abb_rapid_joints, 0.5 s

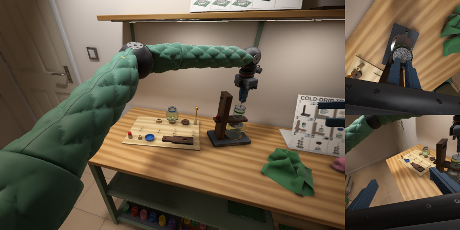R joints 32 51 -1 129 -68 69 -16, 600 -247 400, 23 93 -28, 96 -26 -7, 110. L joints 105 12 -103 68 -73 81 -3, 937 -86 264, 5 -7 -100, -83 -55 0, 12. Torso joints 598. Camera 149 25 600, 81 28 -52, 32 -95 -1
T_ROB_R: MoveAbsJ [32.2,51.1,-1.1,128.9,-68.4,68.8,-16.5], vmax, fine, tool0;
T_ROB_R: g_MoveTo 110.0;
T_ROB_L: MoveAbsJ [105.0,11.6,-102.9,67.5,-72.8,81.2,-2.8], vmax, fine, tool0;
T_ROB_L: g_MoveTo 11.6;
Set_torso [598.0];

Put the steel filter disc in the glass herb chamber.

T_ROB_L: MoveAbsJ [103.4,11.6,-104.6,68.3,-73.6,78.6,-1.9], vmax, fine, tool0;
T_ROB_L: g_MoveTo 0.5;
